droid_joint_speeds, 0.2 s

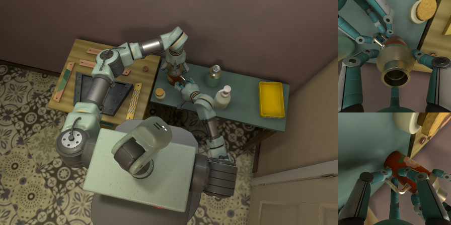R joints 9 13 -25 110 45 -70 12, 506 -33 62, 60 52 -60, 50 34 80, 16, tips 0 -16 147, 14 8 147, -14 8 146. L joints 72 7 -79 69 -145 111 152, 558 8 130, 0 0 -100, -61 79 0, 77, tips 0 49 146, 41 -22 146, -40 -22 146. Torso joints 350. Base. Camera -32 -98 1238, 30 8 -95, 20 -98 -1

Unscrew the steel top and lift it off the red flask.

[0.00, 0.00, 0.00, 0.00, 0.00, 0.00, 0.00, 0.89, 0.000, 0.000, 0.000, 0.000, 0.000, 0.000, 0.000, 0.000, 0.000, 0.00, 0.00, 0.00, 0.00, 0.00, 0.00, 0.00, 0.56, 0.000, 0.019, 0.005, 0.025, -0.011, 0.017, -0.019, -0.015, 0.017, 0.000, 0.000, 0.000, 0.00]
